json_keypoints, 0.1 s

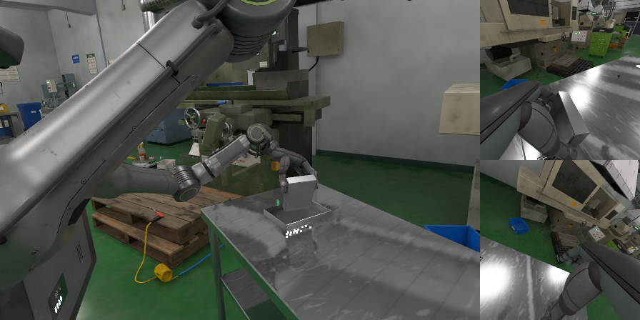R 710 -9 1427, 0 0 -100, 100 0 0, 114, tips 18 -13 147, 25 124 148, 5 125 149, -15 125 145, -33 123 122. L 759 425 908, -4 -54 -84, -100 7 0, 95, tips 17 -1 149, 25 -113 150, 5 -114 149, -15 -111 145, -33 -112 128. Camera 338 -490 1310, 22 93 -28, 97 -25 -7
{"right": {"points": [710.4, -8.4, 1546.9, 643.0, -8.6, 1427.0, 777.2, -8.6, 1426.7], "thumb": [17.7, -12.7, 147.0], "index": [25.1, 124.1, 148.4], "middle": [4.7, 124.6, 149.1], "ring": [-14.9, 125.1, 144.7], "little": [-33.4, 122.9, 122.4]}, "left": {"points": [763.7, 489.6, 1009.5, 701.8, 428.9, 908.6, 816.1, 421.2, 908.2], "thumb": [17.4, -1.2, 149.2], "index": [24.8, -113.5, 149.6], "middle": [4.8, -113.7, 149.5], "ring": [-14.8, -110.6, 144.7], "little": [-32.5, -112.4, 127.6]}}

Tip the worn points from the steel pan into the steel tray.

{"right": {"points": [709.8, -8.7, 1546.9, 642.6, -8.8, 1427.0, 776.8, -8.8, 1426.8]}, "left": {"points": [762.2, 506.7, 1001.7, 710.1, 430.5, 910.3, 809.6, 427.2, 910.5], "thumb": [20.3, -34.4, 148.2], "index": [24.7, -93.0, 150.7], "middle": [4.9, -103.3, 149.3], "ring": [-14.8, -110.5, 144.7], "little": [-32.5, -112.5, 127.9]}}
